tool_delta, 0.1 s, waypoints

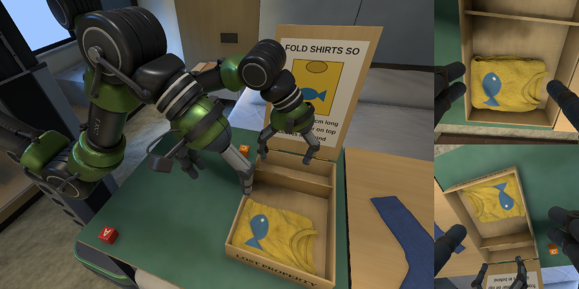R -17 286 240, 17 98 4, -82 12 56, 84, tips 0 -51 145, 12 50 147, -12 50 147. L 142 394 391, 0 100 0, 93 0 -37, 84, tips 0 51 145, 12 -50 147, -12 -50 147. Base. Camera 607, -5 66 75, 100 7 0

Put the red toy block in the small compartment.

R506509503500500499498t500503500i500499500m500499500 L502493496500500500499t500500500i500500500 B500500500
